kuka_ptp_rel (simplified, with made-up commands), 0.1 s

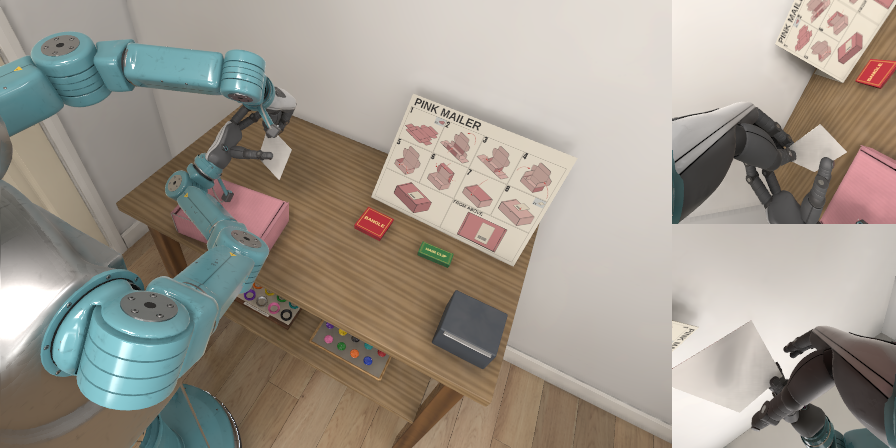R joints 58 -8 -82 57 -74 -97 14, 581 -40 281, 37 -84 39, 74 52 43, 96, tips 16 -12 123, 21 104 125, 4 106 126. L joints 104 -7 -89 64 56 -88 56, 582 -54 284, 5 30 -95, -99 16 0, 0, tips 15 -41 124, 22 -50 125, 4 -52 125. Torso joints 320. Base. Camera -12 -475 841, 60 25 -76, 47 -88 8

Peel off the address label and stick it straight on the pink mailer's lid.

; hold
